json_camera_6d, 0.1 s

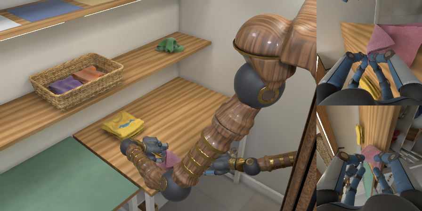R 210 269 1567, -76 -3 65, -21 95 -21, 44, tips 0 -32 179, 31 0 179, 0 31 178, -31 0 179. L 23 237 1618, 55 17 81, 28 88 -38, 8, tips 0 14 175, 11 -4 174, 1 -13 174, -13 0 174. Base. Camera 1196, -3 -83 -55
{"right": {"position": [0.210, 0.269, 1.567], "rotation": [0.610, 0.300, 0.734, -0.214, 0.954, -0.211], "gripper": 0.044, "thumb": [0.000, -0.032, 0.179], "index": [0.031, 0.000, 0.179], "middle": [0.000, 0.031, 0.178], "ring": [-0.031, 0.000, 0.179]}, "left": {"position": [0.023, 0.237, 1.618], "rotation": [0.783, -0.438, -0.442, 0.281, 0.883, -0.376], "gripper": 0.008, "thumb": [0.000, 0.014, 0.175], "index": [0.011, -0.004, 0.174], "middle": [0.001, -0.013, 0.174], "ring": [-0.013, 0.000, 0.174]}, "base": [0.000, 0.000, 0.000]}

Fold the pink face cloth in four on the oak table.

{"right": {"position": [0.210, 0.269, 1.567], "rotation": [0.609, 0.301, 0.734, -0.215, 0.953, -0.212], "gripper": 0.044, "thumb": [0.000, -0.031, 0.179], "index": [0.032, 0.000, 0.179], "middle": [0.000, 0.032, 0.178], "ring": [-0.032, 0.000, 0.179]}, "left": {"position": [0.014, 0.252, 1.615], "rotation": [0.751, -0.456, -0.478, 0.318, 0.884, -0.343], "gripper": 0.000, "thumb": [0.000, -0.010, 0.159], "index": [-0.020, 0.000, 0.148], "middle": [0.000, 0.019, 0.149], "ring": [0.020, 0.000, 0.148]}, "base": [0.000, 0.000, 0.000]}
